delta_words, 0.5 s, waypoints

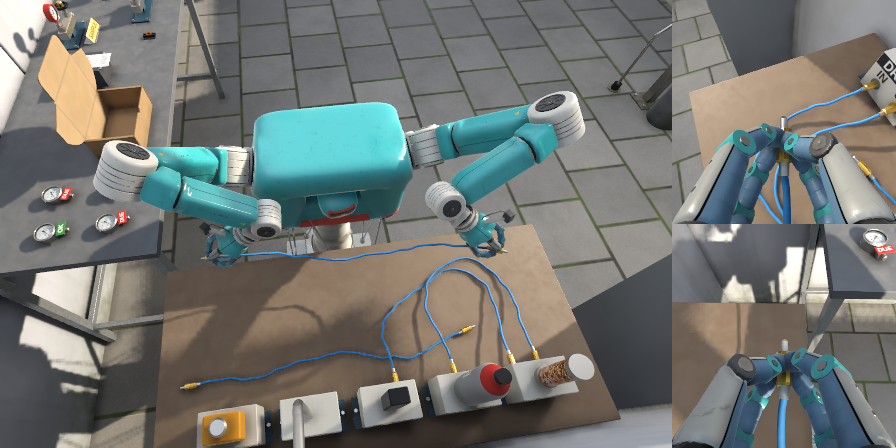R -319 879 409, -74 66 -11, 35 53 77, 8, tips 0 -5 122, 6 0 123, 0 16 122, -16 0 122. L 389 835 410, 73 66 -20, 27 -54 -80, 5, tips 0 3 121, 7 0 123, 0 -16 123, -16 0 123. Base. Camera 1036, 0 87 49, 100 0 0

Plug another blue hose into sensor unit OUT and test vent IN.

R right 1 up 1 away 1 tipaway 0 close 8t500510494i484500490m501485492r515501492 L right 1 away 1 tipaway 0 close 5t500492495i483500490m501517491r515499493 B504508374
